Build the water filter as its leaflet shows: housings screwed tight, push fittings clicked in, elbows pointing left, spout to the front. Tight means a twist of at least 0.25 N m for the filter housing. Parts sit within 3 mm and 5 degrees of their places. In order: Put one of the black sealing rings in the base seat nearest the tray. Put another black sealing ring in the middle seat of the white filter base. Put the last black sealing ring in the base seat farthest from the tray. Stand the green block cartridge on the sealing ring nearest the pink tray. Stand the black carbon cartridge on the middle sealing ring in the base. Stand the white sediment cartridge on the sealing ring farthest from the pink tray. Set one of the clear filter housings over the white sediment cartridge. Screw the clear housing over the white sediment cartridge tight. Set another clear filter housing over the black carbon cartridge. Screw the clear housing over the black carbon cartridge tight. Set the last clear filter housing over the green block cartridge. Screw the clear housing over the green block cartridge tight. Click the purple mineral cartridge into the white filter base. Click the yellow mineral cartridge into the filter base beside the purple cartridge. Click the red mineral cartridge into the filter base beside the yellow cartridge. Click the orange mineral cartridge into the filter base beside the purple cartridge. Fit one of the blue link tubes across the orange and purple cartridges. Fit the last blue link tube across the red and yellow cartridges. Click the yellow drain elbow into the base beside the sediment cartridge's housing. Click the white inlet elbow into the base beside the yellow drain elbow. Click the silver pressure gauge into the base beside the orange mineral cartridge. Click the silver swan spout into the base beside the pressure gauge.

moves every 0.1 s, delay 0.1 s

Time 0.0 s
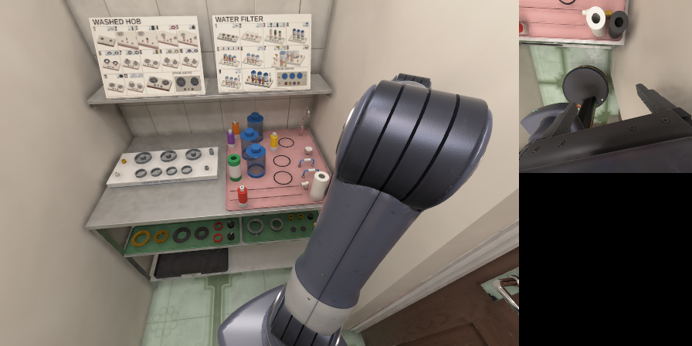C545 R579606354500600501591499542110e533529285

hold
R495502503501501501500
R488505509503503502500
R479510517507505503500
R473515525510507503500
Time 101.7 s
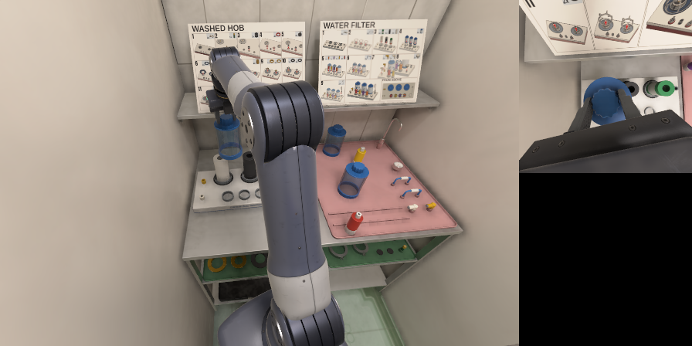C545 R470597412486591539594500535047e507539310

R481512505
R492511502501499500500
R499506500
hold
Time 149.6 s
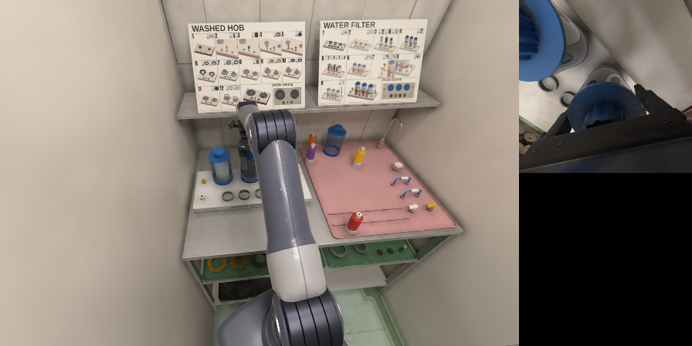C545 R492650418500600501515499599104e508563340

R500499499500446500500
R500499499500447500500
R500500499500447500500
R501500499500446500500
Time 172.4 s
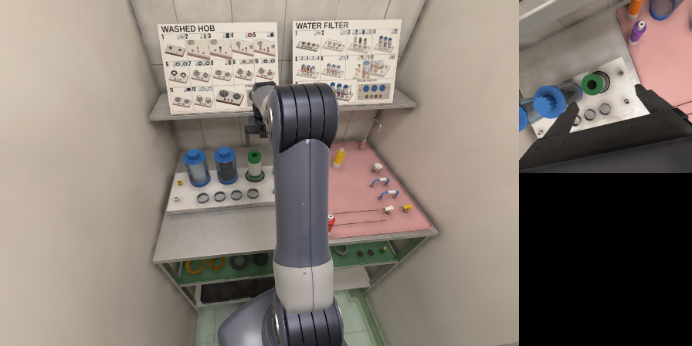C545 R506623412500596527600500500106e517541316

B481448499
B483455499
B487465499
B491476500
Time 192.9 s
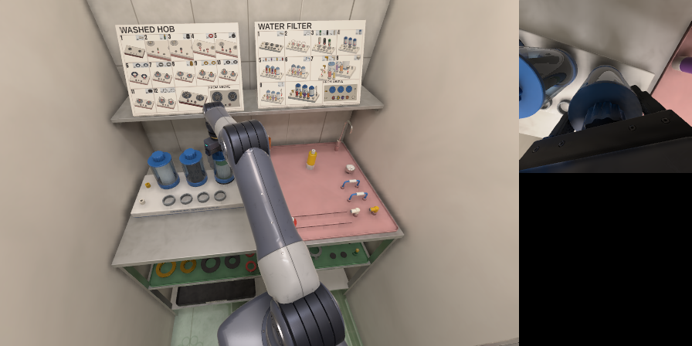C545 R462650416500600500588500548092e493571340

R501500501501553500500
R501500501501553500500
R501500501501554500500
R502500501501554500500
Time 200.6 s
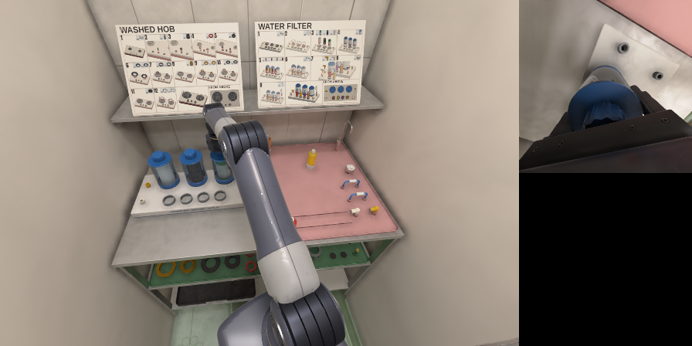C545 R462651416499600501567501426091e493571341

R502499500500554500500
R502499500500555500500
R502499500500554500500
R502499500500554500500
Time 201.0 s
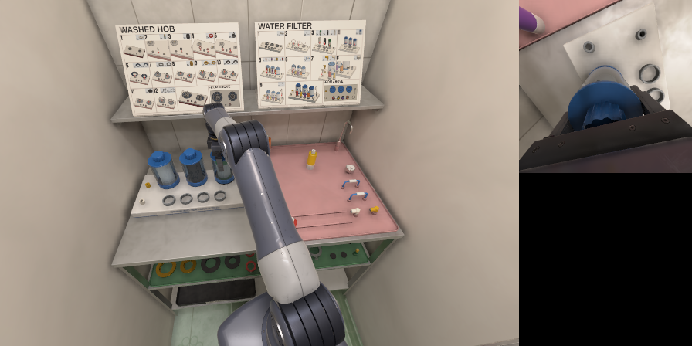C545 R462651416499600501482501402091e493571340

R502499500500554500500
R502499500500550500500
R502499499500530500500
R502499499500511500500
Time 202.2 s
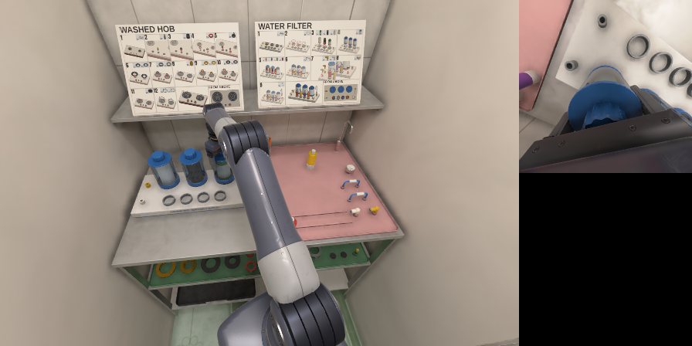C545 R462651416500600501450500413096e493571340

R501499500500445500500
R501500499500446500500
R501499499500447500500
R500499499500446500500
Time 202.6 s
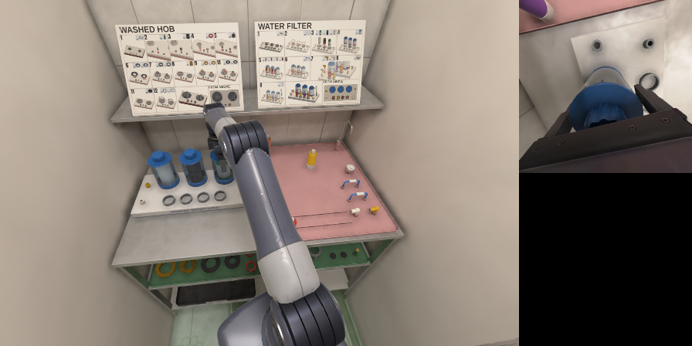C545 R462651416500600501540501408104e493571340

R500499499500446500500
R501499499500447500500
R501499500500447500500
R501499500500446500500
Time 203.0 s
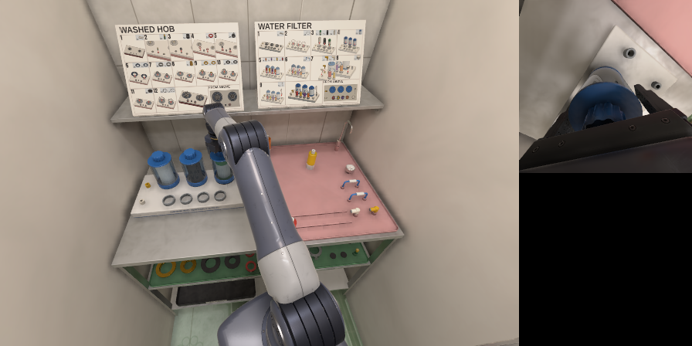C545 R462651416500600501594501466104e493571340

R501500499500446500500
R501500499500446500500
R500499499500446500500
R500499499500446500500
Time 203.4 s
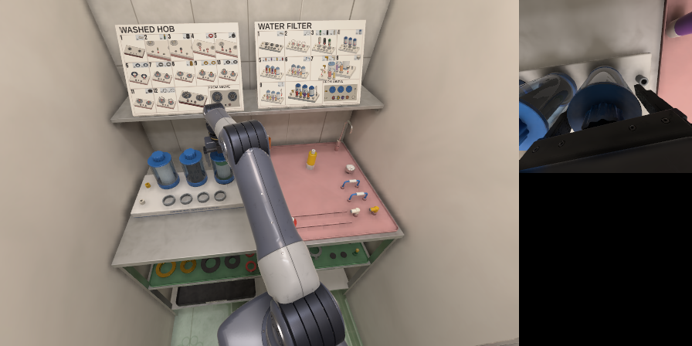C545 R462651417500600501593500537104e493571340

R501499499500446500500
R501499499500446500500
R501499500500447500500
R501499500500446500500
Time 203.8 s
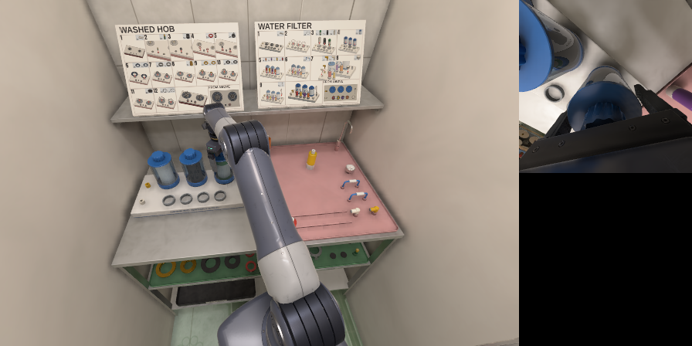C545 R462651416499600501537500593104e493571340

R501499499500446500500
R500499499500447500500
R500499499500447500500
R501500499500446500500
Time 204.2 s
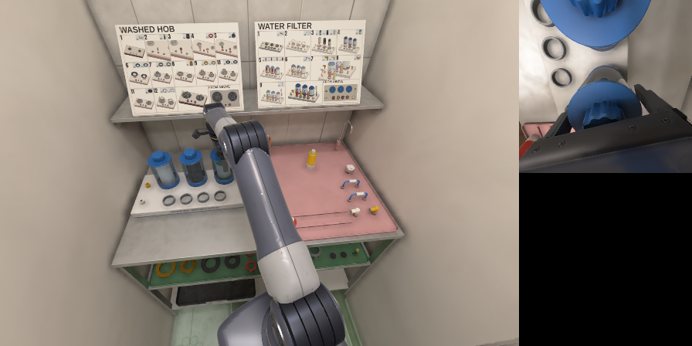C545 R462651417500600500448499585104e493571341

R501500499500446500500
R501499499501447500500
R501499499501447500500
R501499499500450500500
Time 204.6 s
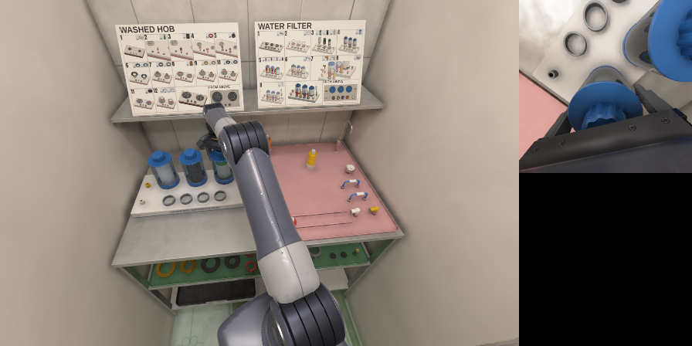C545 R462651416500600501402500520104e493571340

R500499500500468500500
hold
hold
hold
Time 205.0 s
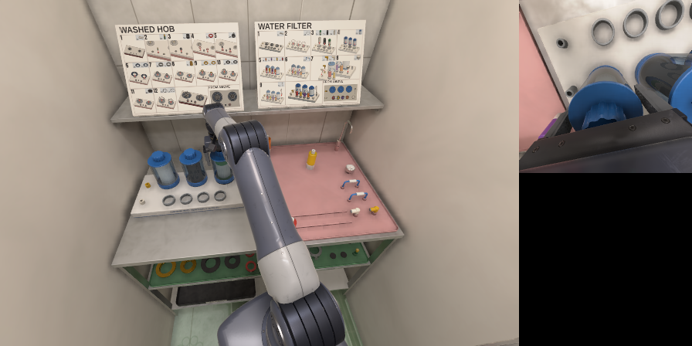C545 R462651417500600501402500482104e493571340

R501499499500507500482
R501499499500516500500
R501499499500531500500
R501499499500545500500
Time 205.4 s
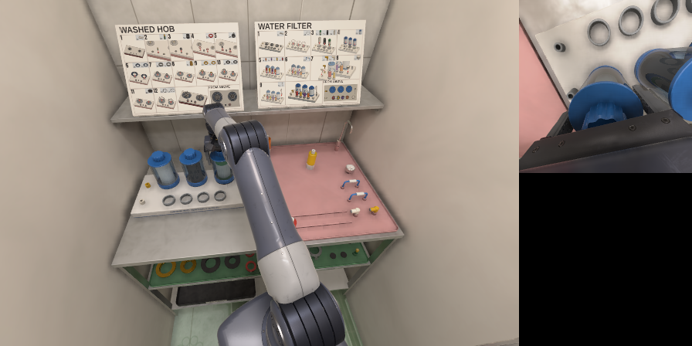C545 R462651416500600501400500493094e493571340

R501499500500552500500
R501499500500552500500
R501499500500553500493
R501499500500552500500
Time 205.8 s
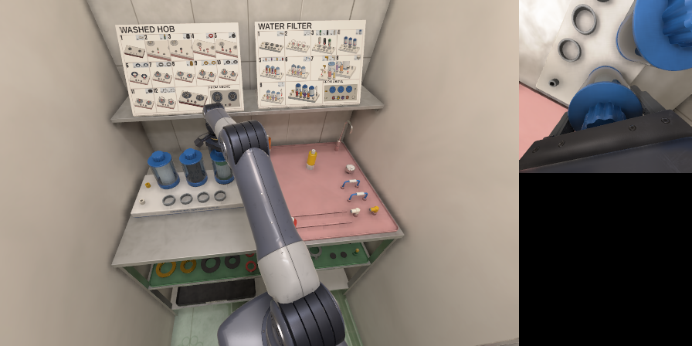C545 R462651416500600501428499570091e493571341

R501499500500552500500
R501499500500552500500
R501499500500552500500
R501499500501552500500
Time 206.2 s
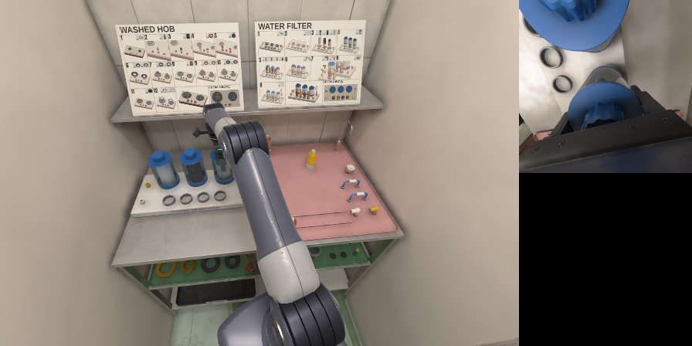C545 R462651416500600500500500600091e493571341

R501499500501552500504
R501499500501553500500
R501499500500552500500
R501499500500552500500
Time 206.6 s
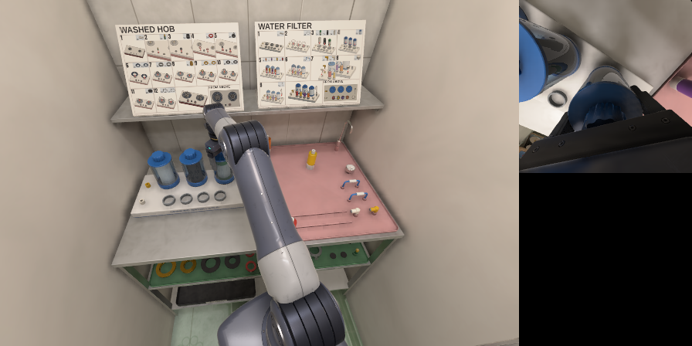C545 R462651416500600500564500576091e493571341

R501499500501552500500
R501499500501552500500
R501499500500552500500
R501499500500552500500
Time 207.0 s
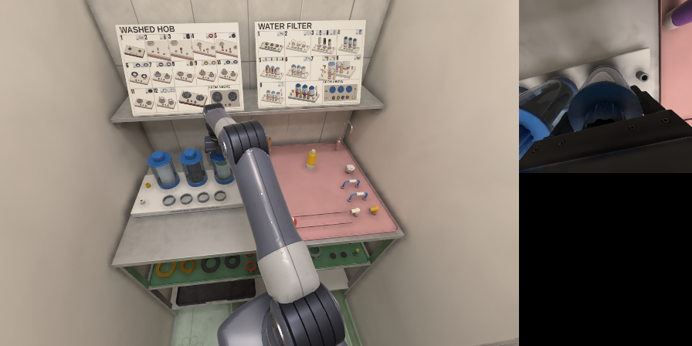C545 R462651416499600501600500507091e493571340

R501499500500553500500
R501499500500553500500
R501499500500553500500
R501499500500552500500
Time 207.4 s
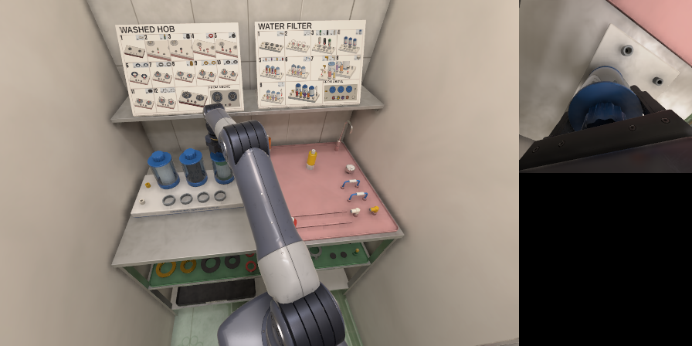C545 R462652416499600501574501433091e493571341

R502499500500552500500
R502499500500552500500
R502499500500552500500
R501499500500549500500
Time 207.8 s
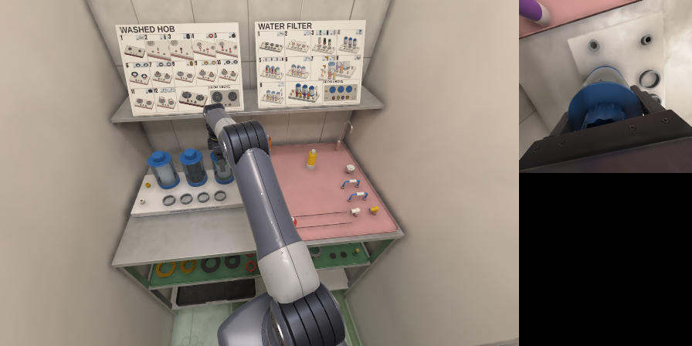C545 R462652416499600501505501400091e493571341

R501499500500530500500
R501499500500513500500
hold
R501499500
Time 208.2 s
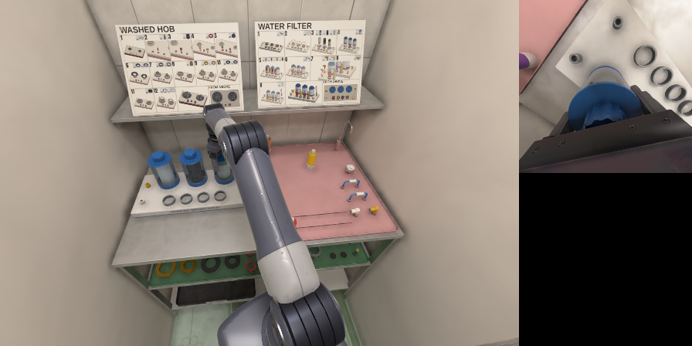C545 R462652416500600501461500408092e493571341

R501499500500502500514
hold
hold
hold
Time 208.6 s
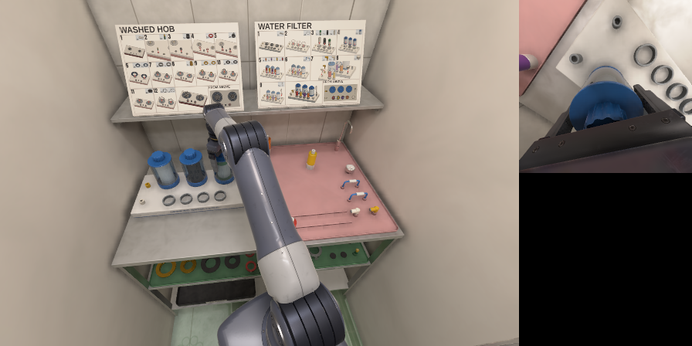C545 R462652417500600501459500409106e493571341

R501499499500498500500
R501499499500484500500
R501499499500468500500
R500499499500460500500
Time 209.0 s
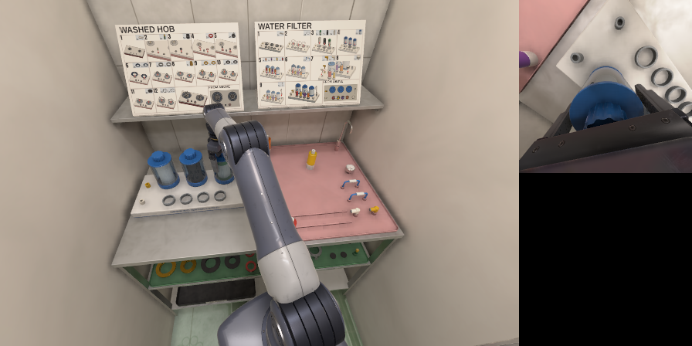C545 R462652417500600501469500405106e493571341

R500499499500458500500
R501500499500457500500
R501499499500456500500
R501499500500457500500
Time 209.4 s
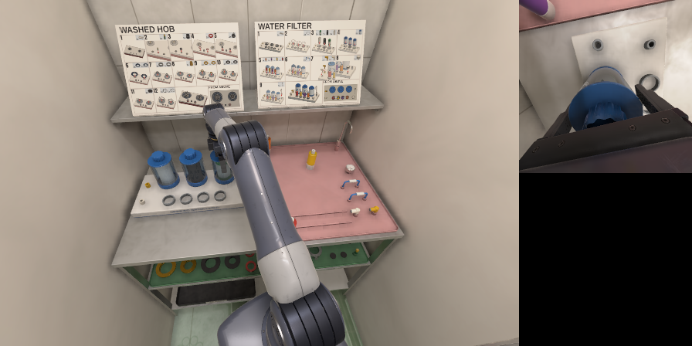C545 R462652416500600501531501405106e493571340

R501499500500457500500
R501499499500456500500
R500499499500457500500
R500499499500457500500
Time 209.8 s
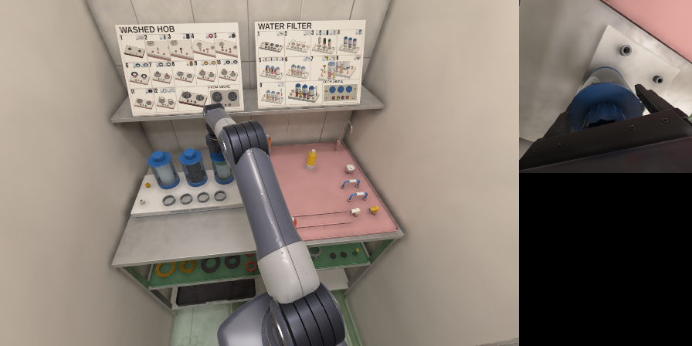C545 R462652416500600501583501444106e493571340

R501499499500459500500
R501499499500475500500
R501499500500491500500
hold
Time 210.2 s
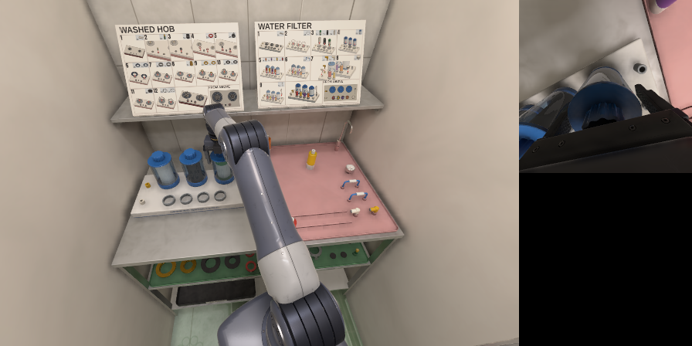C545 R462652416500600501600500495106e493571340

hold
R501493495
R500487490
R500483488
